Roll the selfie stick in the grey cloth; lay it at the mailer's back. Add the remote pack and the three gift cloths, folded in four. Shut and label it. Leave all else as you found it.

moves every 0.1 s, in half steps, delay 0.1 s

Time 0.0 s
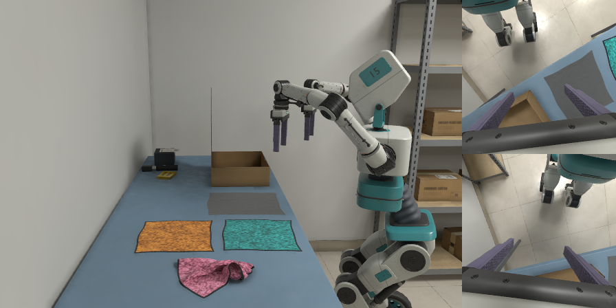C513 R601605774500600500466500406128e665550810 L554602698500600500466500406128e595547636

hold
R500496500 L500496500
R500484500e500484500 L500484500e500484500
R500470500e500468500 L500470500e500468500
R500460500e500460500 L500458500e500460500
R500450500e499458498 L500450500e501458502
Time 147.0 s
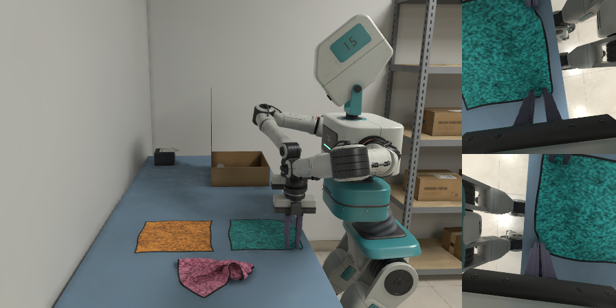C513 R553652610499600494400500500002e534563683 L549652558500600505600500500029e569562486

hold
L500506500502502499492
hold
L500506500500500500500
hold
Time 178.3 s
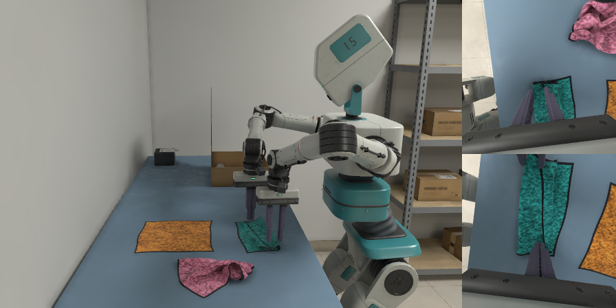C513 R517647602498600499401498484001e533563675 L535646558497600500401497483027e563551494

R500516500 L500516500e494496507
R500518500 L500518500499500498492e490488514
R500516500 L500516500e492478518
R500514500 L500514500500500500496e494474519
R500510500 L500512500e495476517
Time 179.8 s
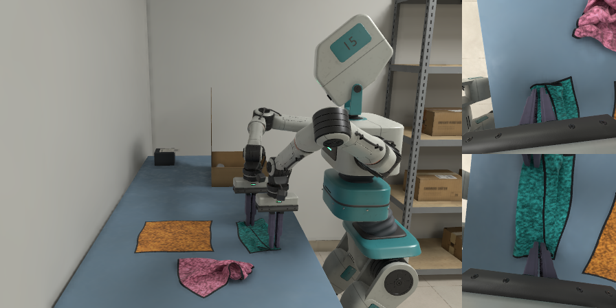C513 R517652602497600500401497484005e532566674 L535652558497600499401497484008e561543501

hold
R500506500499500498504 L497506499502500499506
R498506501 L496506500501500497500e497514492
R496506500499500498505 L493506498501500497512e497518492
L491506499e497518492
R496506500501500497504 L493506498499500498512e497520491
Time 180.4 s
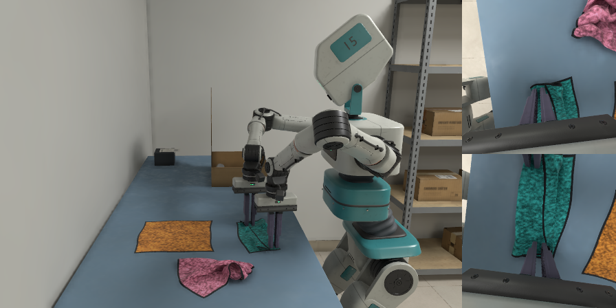C513 R517652602498600499401498483011e532566674 L533652558498600500401498484019e560546499

R494506500 L493506498e495520493
R496506500500500500504 L493506498500500500507e499518492
R496506500 L490506497e499518492
R496506500500500500504 L493506498500500500506e497520492
R494506500 L492506496e499518492
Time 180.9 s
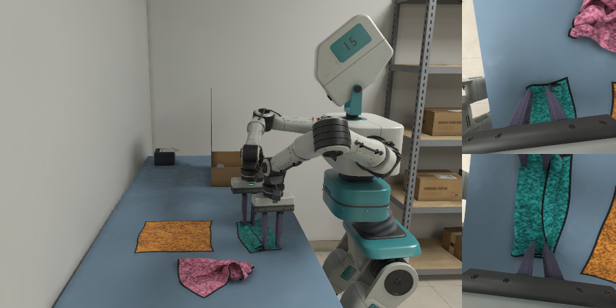C513 R516652602499600499401498483022e532566673 L532652558499600500401499484038e560550497

R496506501501500497504 L492506496500500500506e501514491
R496506500 L490506497e498518494
R494506500500500500504 L490506497500500500506
L490506497
R496506500500500500504 L492506496500500500506
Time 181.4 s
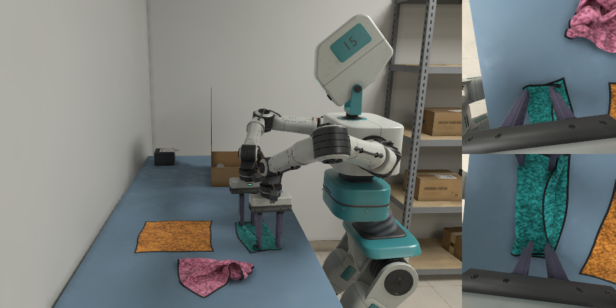C513 R515652601499600499401499483029e532567673 L530652558500600500401500484050e560553496

R494506500 L492506496
L492506496
R494506500 L492506496
L493506498
hold
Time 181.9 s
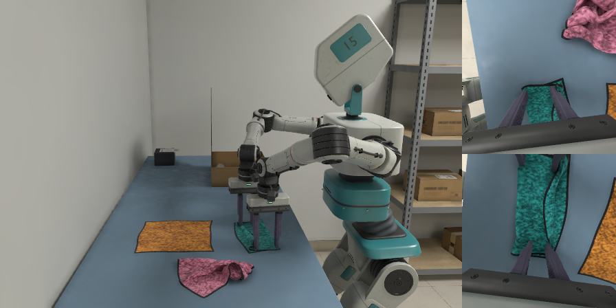C513 R513652601499600499401499483032e532567673 L528652557500600500401500484056e559553496

hold
hold
R498506501502502499505 L499506498500500500506
hold
hold
hold
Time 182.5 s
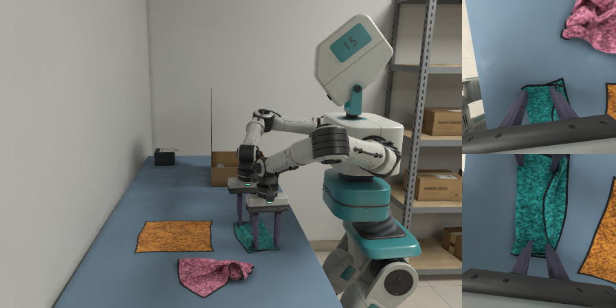C513 R513652601499600500401499484036e532567672 L528652557500600500401500484056e559553497

hold
hold
R498506501500500500504 L499506498500500500507
R496506501 L497506497
R494506502501500502505 L495506498501500502506
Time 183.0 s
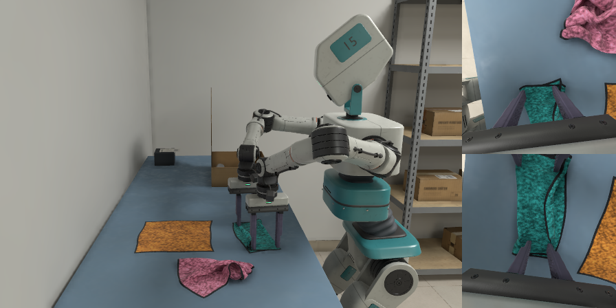C513 R513652601499600500401499484040e532567672 L528652557500600500401500484068e559553497

R494506500 L492506496
R494506500500500500505 L492506496500500500506
R494506500 L492506496
R494506502500500500505 L493506498498500501506
R494506500 L492506496
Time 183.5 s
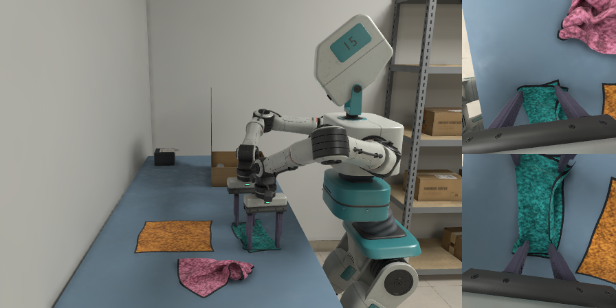C513 R512652601499600499401499484052e532567672 L526652557499600500401499484086e559553497

R492506501500500500505 L492506496500500500506
L492506496
R494508502 L492506496
R494508500 L492506496
R494506500 L492506496
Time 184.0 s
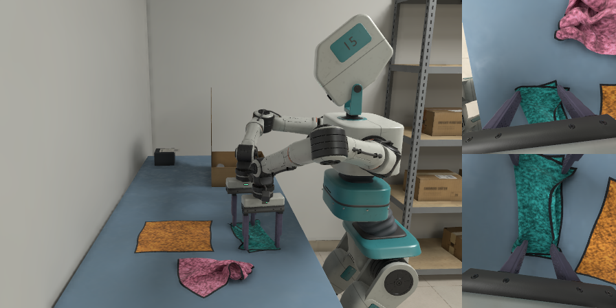C513 R511652601498600499401498483056e532567672 L524652557500600500401500484092e559554497

hold
hold
hold
R499502503 L497500499
R499498503 L497496499498500501497
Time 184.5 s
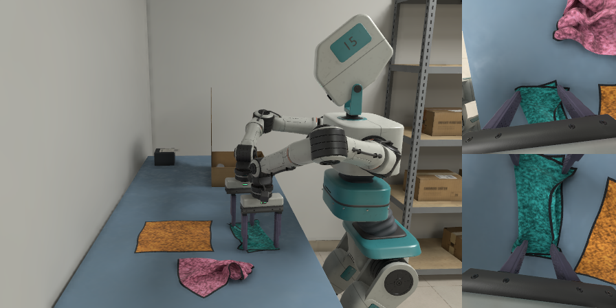C513 R511652601498600499401498483057e532567672 L524652556500600500401500484092e558554497

R498488501 L499486498
R500478500502500499493 L501474497501500502492
R503468497 L503466486
R505464492500500500491 L504460471500500500497
R508468488 L506458459
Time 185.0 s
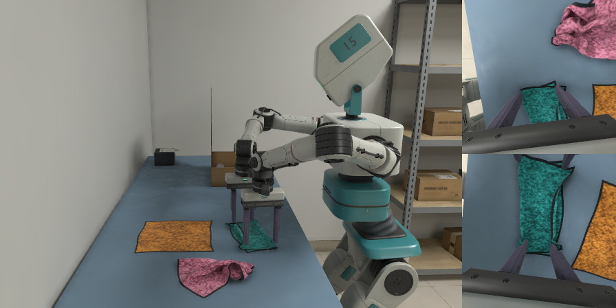C513 R511645600499600500401499483048e532564671 L524644553499600500401499483081e563551494

R512474485500500500497 L508460452500500500494
R514482480 L509466450
R514490474499498498496 L507472449499500498494
R512496468499496498500 L506476447
R513498461499496498497 L507478444499500498494e542522470
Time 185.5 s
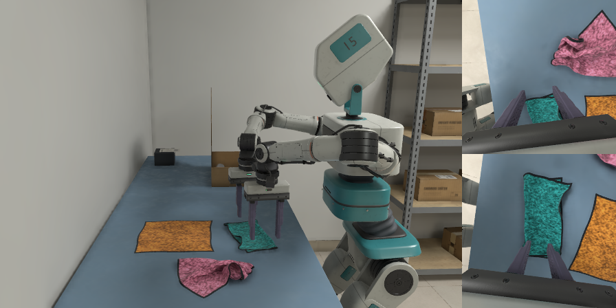C513 R514640594499600500402499482041e533562666 L526635539499600500401499484069e576553484

R517498453502496499500 L508482442
R516498450502496499500 L506486440500500500497
R514498457 L505490449
R510500469498498501500 L503494463
R505500483 L501498480497500499500
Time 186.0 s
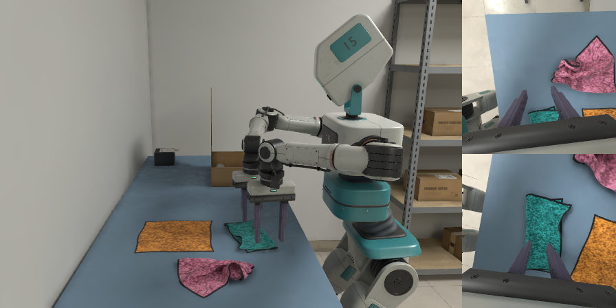C513 R518640582500600500402500479038e534563655 L528631525500600501401500484060e587559478

R500500494500500500497
R498500501500500500497 L500500500
R500500500
R500500500
hold
hold
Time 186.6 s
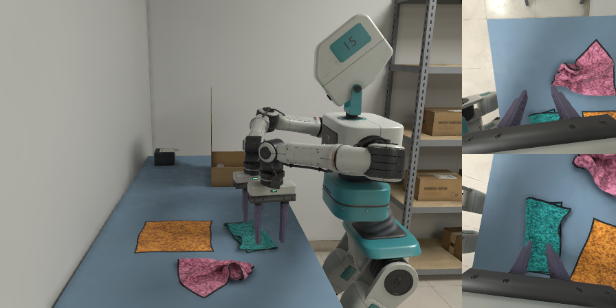C513 R518640581500600500402500479035e534563654 L528631524500600500401500484060e587559478

R500500500500506500500
R500502500500516500504
R497504499500524500500
R497504499500530500506e502492495
R499504498500534500500
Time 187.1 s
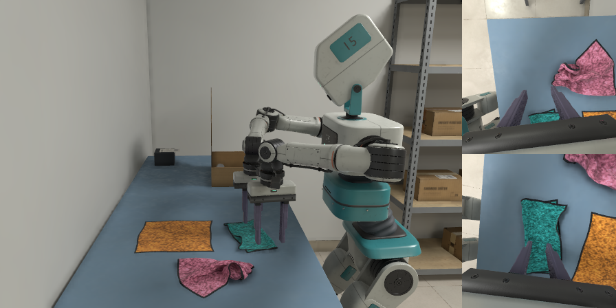C513 R518641581500600500400500496035e534562654 L528631524500600500401500484060e587559478

R499504498500534500507
R499504498500532500500
R497504499500532500500
R497504499500532500500
R497504499500534500504
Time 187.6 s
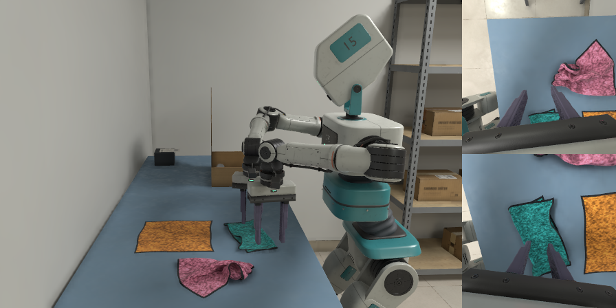C513 R517642581500600500404500528042e535562653 L528631524500600500401500484060e587559478

R499504498500534500500
R499502498500532500500
R497502499500532500500
R497504499500532500504
R499504498500532500500
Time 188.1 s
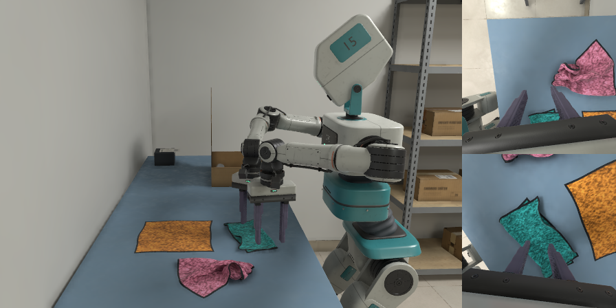C513 R517643580500600500418500557050e535561652 L528631524500600500401500484060e587559478

R499504498500534500500
R497504499500534500500
R497504499500532500503
R499504498500532500500
R499504498501532502500
